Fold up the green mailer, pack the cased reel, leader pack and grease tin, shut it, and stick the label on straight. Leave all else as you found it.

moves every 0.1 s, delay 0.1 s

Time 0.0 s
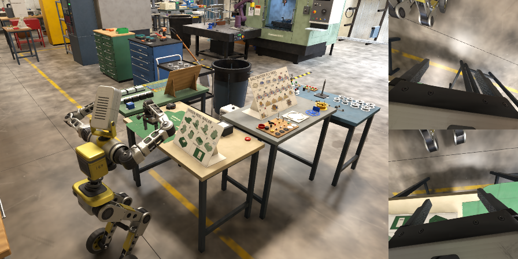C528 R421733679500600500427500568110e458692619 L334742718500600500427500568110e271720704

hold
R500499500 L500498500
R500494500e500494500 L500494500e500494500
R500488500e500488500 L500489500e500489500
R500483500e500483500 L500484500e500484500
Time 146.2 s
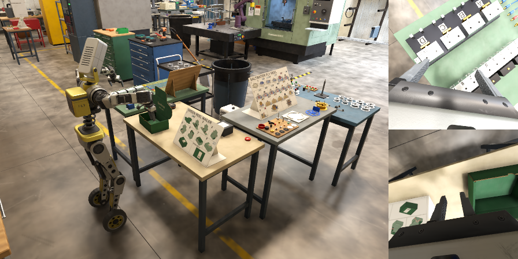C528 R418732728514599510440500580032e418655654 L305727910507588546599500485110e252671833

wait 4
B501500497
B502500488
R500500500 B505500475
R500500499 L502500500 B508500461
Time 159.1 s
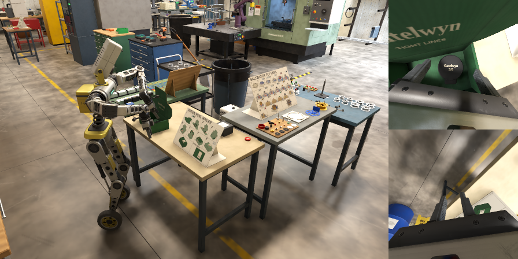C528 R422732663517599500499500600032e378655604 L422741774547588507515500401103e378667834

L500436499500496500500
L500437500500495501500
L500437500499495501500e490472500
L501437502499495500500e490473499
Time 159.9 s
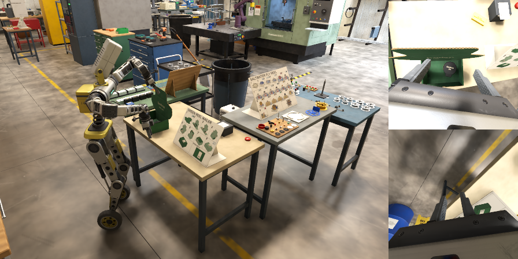C528 R422732663517599500499500600032e378655604 L425690781543589515537497407103e368648836

L521495561497473501500e485505509
L521499562497472501500e489506507
L521501562498472501500
L521501560498472501500
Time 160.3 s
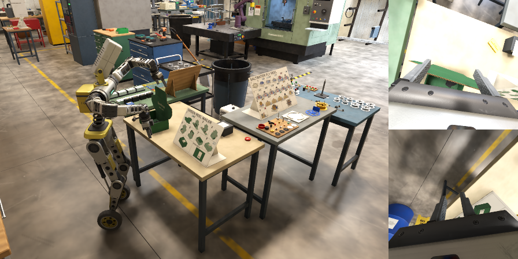C528 R422732663517599500499500600032e378655604 L433688807533591525570495429103e362649840

L517501549497471501500
L512501535498473501500
L507501519499482500500
hold
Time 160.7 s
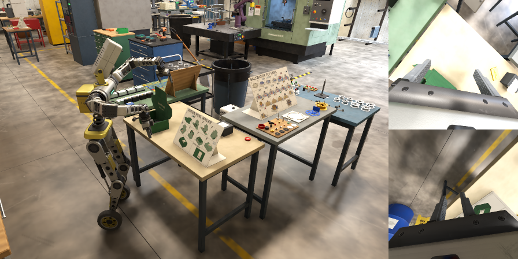C528 R422732663517599500499500600032e378655604 L439688825520593531592494461103e364651839

hold
hold
hold
hold
B499500495
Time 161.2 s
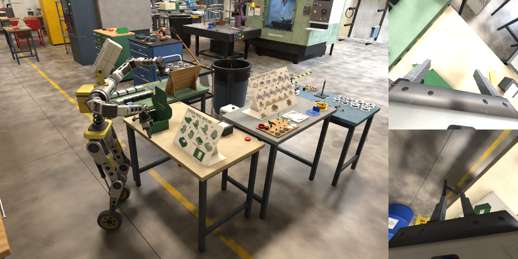C528 R422732663517599500499500600032e378655604 L439688826519593532593493464103e364650839

B498500485
B496500474
B494500464
R499500499 L500500499 B493500454
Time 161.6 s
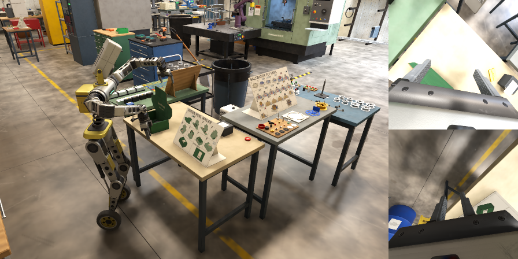C528 R419732659517599500503500600032e373655602 L442688821521593531591493460103e368650837

L500499499 B492501445
L501500498 B491501437
B489501431
B489500426
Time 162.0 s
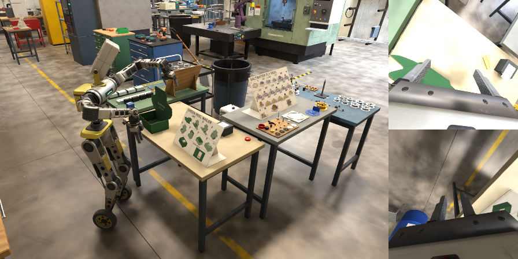C528 R405732644517599497519500598032e350655595 L454688801525593528584493446103e383650829

R499500499 B488501422
B488501419
L500500500 B488501418
B488501419
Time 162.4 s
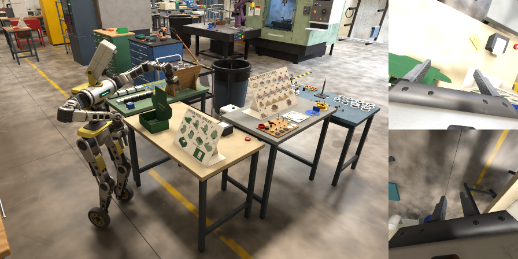C528 R381733628516599493541500591032e316655593 L464688769531593521569493428103e402650812

B488501422
B488501425
B489500430
B490500436
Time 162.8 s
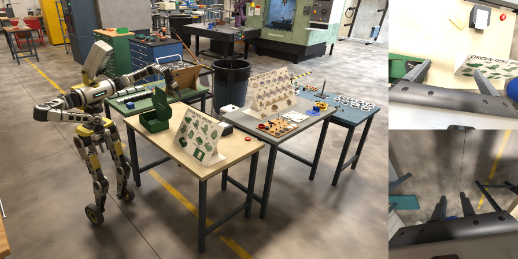C528 R353732617514599490561500579032e282655598 L467688735535593514551493414103e417650791

R501500500 B492500443
L501500501 B493501452
B494501462
B496500472
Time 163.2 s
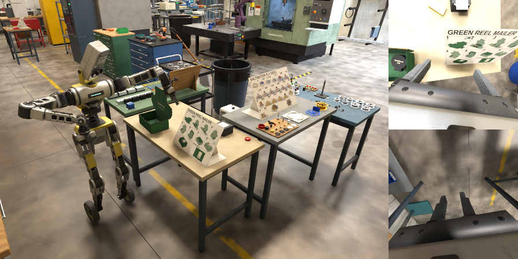C528 R332732613512599488574500568032e258655607 L464688710537593507535493407103e424650774

L500500501 B498500482
R501500500 L500500501
B504500501
B513500506
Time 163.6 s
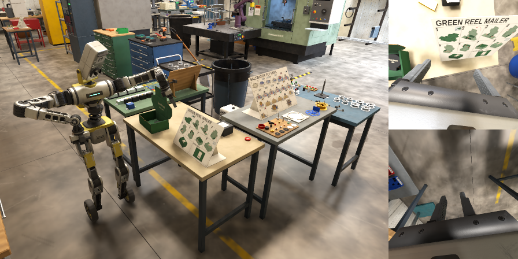C528 R324732613511599487577500563032e251655611 L462688702537593505530493405103e426650768

R501501499 B523500509
B533500513
B542500517
B549501520
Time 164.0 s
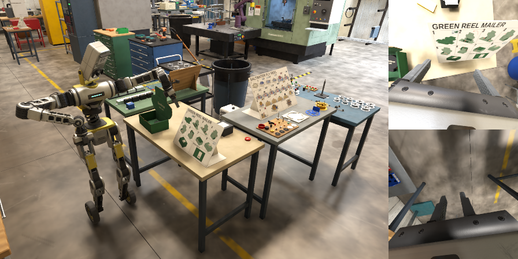C528 R333732607511599487576500565032e260655603 L468688700537593506532493406103e430651765

B556501522
L501501500 B561502525
B566502527
R501500500 B568502528
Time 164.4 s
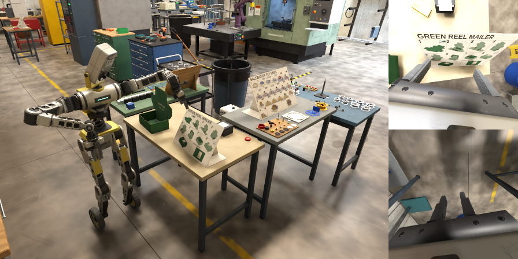C528 R356732591512599488571500570032e283655582 L485688693537593508538493408103e443651756

B570502528
L500500500 B570502529
B569502529
L500500501 B567501528
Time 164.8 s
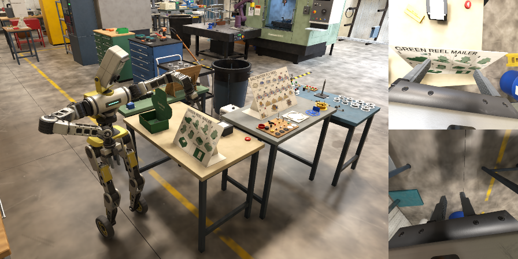C528 R387732574513599489565500576032e315655559 L507688686536593511546493411103e459651745

B563501525
B558501523
B551501521
B544501519
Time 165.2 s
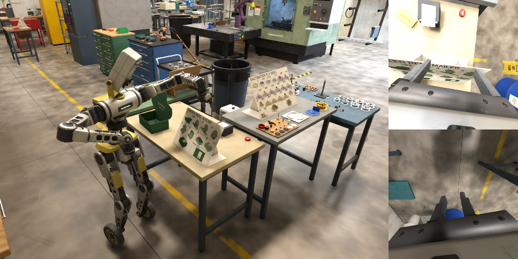C528 R417733560514599490559500581032e346655540 L527688681535593514553493415103e475651737

L499499500 B536501515
B527500511
B518500507
L499499500 B508500504
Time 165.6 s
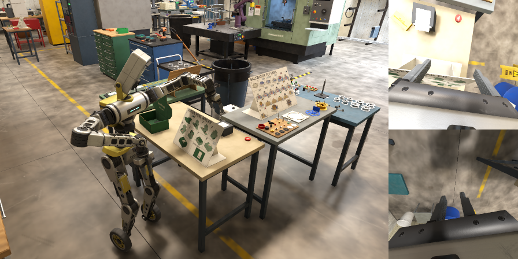C528 R435733553514599491555500583032e365655529 L540688679534593516557493418103e485651732

hold
hold
R499500500
hold
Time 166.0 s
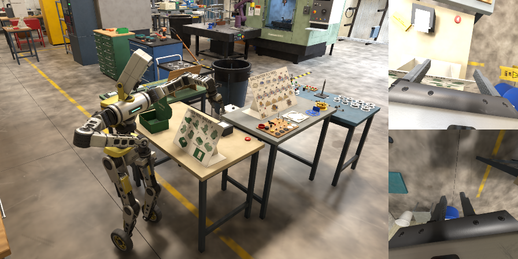C528 R437732553514599491555500584032e368655528 L541688679534593516557493418103e486650732

hold
hold
L498515521499493501486
L497530541499487501500
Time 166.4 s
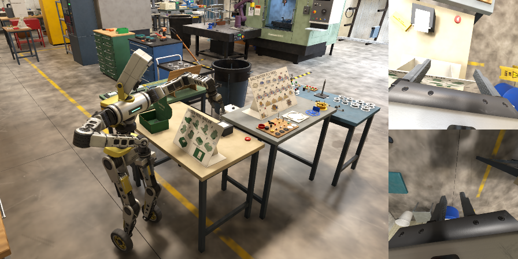C528 R437732553514599491555500584032e367655528 L541688679534593516557493418103e486651732

L496537551499484502500
L496535550499484502500
L495535549499484502500
L495535549499484502500
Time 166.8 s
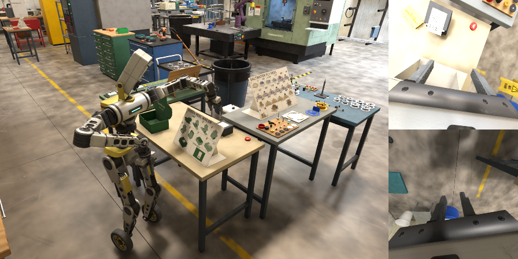C528 R437732553514599491555500584032e367655528 L539702698528594521573493432089e480660743

L496536550499484502500
L496536550499484502500
L496535549499484502500
L496534549499485501500
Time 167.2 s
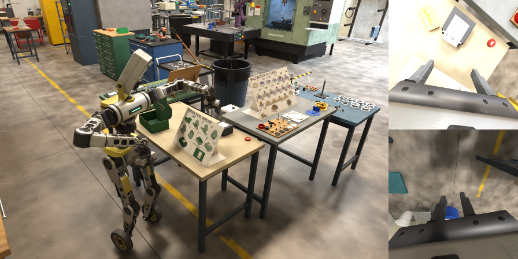C528 R437732553514599491555500584032e367655528 L537717719520595525587495451089e471669752

L496535549499485501500
L495535549499484502500
L495535548499484502500e490508505
L496535548499484502500
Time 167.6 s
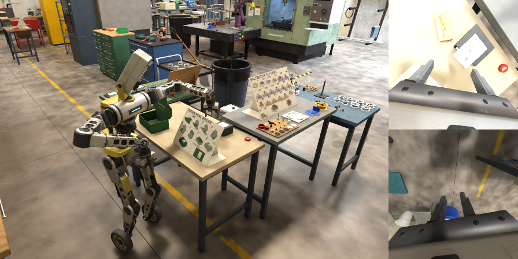C528 R437732553514599491555500584032e367655528 L535732740511596527596496473089e464673757

L496535549499485501500
L496535549499485501500
L496534548499484502500
L496531544499485502500
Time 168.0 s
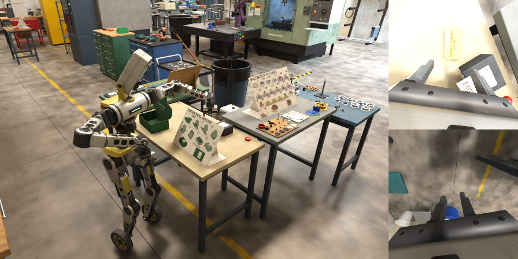C528 R437732553514599491555500584032e367655528 L532747761503596526600498496089e463674758

L498520528500491501500
L500507511
hold
hold
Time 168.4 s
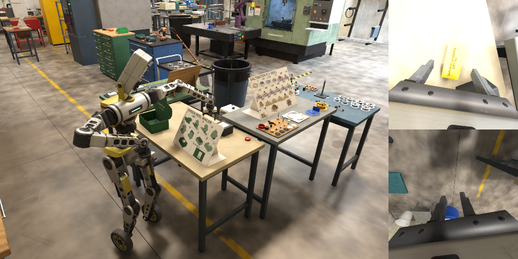C528 R437732553514599491555500584032e367655528 L531756774497597526599501510089e468673755

hold
L500520501
L500540503
Re501500500 L500540505500499500500e523507480
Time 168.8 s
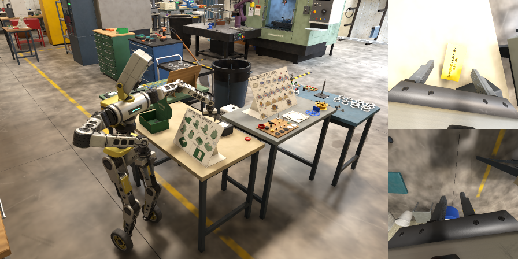C528 R437732553514599491555500584032e367655528 L531762774497597526600501510089e469672754

L500528503e513511486
L499515502
hold
hold
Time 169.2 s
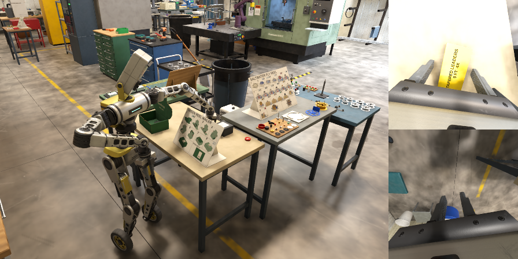C528 R437732553514599491555500584032e367655528 L531772775497597525599500511089e477676747

hold
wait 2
L499500500
hold
L499500500
